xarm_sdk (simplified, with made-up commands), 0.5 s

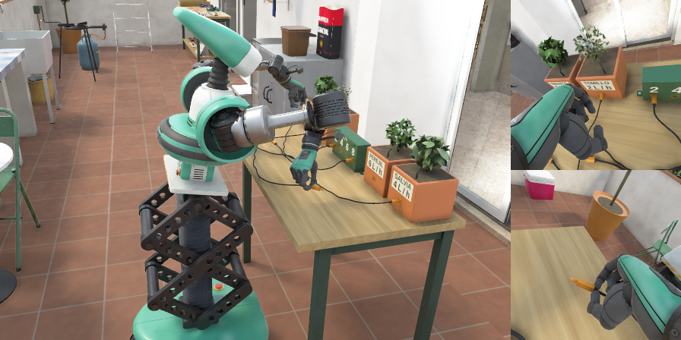R 350 -155 53, 12 -16 -98, -78 -62 1, 0, tips 18 36 106, 19 53 107, 6 45 63, -10 43 56, -22 41 51. L 477 327 191, 11 -17 -98, -82 -57 1, 12, tips 18 -28 107, 17 -66 108, 7 -43 75, -10 -40 66, -21 -39 59. Base. Camera -187 -1432 758, 24 88 -42, 97 -25 1
right.set_servo_cartesian([349.6, -155.1, 52.9, 179.6, -11.8, -51.5])
right.set_gripper_position(0)
right.move_thumb(17.5, 36.1, 105.9)
right.move_index(19.0, 52.8, 107.4)
right.move_middle(6.3, 44.7, 62.6)
right.move_ring(-10.2, 42.6, 55.8)
right.move_little(-21.9, 41.4, 51.1)
left.set_servo_cartesian([476.9, 326.9, 191.4, 179.3, -11.7, -54.9])
left.set_gripper_position(105)
left.move_thumb(17.7, -27.9, 106.9)
left.move_index(17.3, -66.4, 107.5)
left.move_middle(6.6, -43.1, 74.5)
left.move_ring(-9.9, -40.2, 66.1)
left.move_little(-21.1, -39.0, 59.2)
base.move(0.0, 0.0, 0.0)

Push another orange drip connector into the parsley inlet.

right.set_servo_cartesian([403.7, -131.3, 57.9, 179.4, -11.6, -30.1])
right.move_thumb(18.9, 47.4, 99.6)
right.move_index(21.1, 42.3, 101.1)
right.move_middle(6.3, 44.5, 63.1)
right.move_ring(-10.2, 42.7, 55.6)
right.move_little(-21.2, 40.7, 51.7)
left.set_servo_cartesian([476.7, 326.6, 191.7, 179.3, -11.7, -54.9])
left.set_gripper_position(108)
left.move_thumb(17.8, -27.2, 106.2)
left.move_index(17.0, -66.6, 108.2)
left.move_middle(6.6, -43.3, 74.0)
left.move_little(-21.7, -38.8, 59.3)
base.move(0.0, 0.1, 0.0)
